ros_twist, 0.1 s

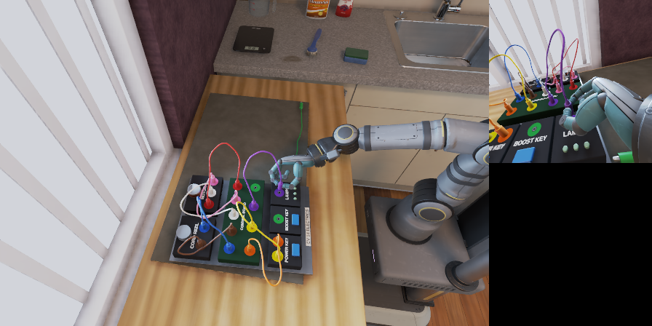R 518 81 978, 32 79 -52, 93 -38 0, 2, tips 15 28 90, 15 48 92, 5 37 53. Base. Camera 548 506 1623, 9 -61 -79, -99 -14 -1

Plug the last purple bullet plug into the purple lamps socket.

twist: {linear: {x: -0.012, y: 0.006, z: -0.037}, angular: {x: -0.12, y: 0.07, z: 0.00}}
gripper: {position: 0.000}
thumb: {thumb_x: 0.000, thumb_y: 0.000, thumb_z: 0.000}
index: {index_x: 0.000, index_y: 0.000, index_z: 0.000}
middle: {middle_x: 0.000, middle_y: 0.000, middle_z: 0.000}
cmd_vel: {linear: {x: 0.000, y: 0.000}, angular: {z: 0.00}}
